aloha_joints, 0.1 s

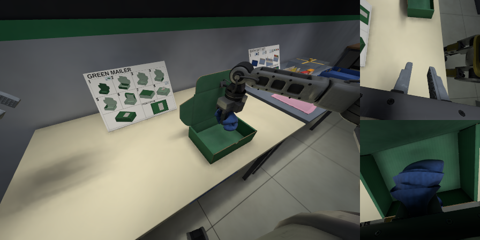R joints 82 64 -83 100 -94 90 -156, 441 -327 924, 0 0 -100, 21 -98 0, 20. L joints 92 69 -59 104 129 -95 -42, 377 230 1156, 1 -61 -79, -100 -1 0, 30. Torso joints 398. Base. Camera 120 -24 1279, 72 -21 -66, -28 -96 0
[1.613, 1.200, -1.033, 1.819, 2.243, -1.657, -0.726, 0.27, 1.425, 1.119, -1.447, 1.752, -1.633, 1.572, -2.727, 0.19, 0.398, 0.000, 0.000, 0.000]

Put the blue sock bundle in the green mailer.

[1.609, 1.203, -1.034, 1.823, 2.242, -1.653, -0.729, 0.27, 1.346, 1.105, -1.485, 1.733, -1.690, 1.469, -2.726, 0.17, 0.400, 0.000, 0.000, 0.000]
